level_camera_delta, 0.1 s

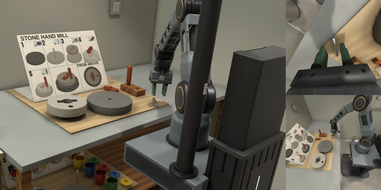R 130 547 1526, 0 100 -2, -99 -1 -15, 36. Base. Camera 625, 4 35 94, 99 -10 0

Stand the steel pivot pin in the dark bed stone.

R499516496503499500500 B500500500
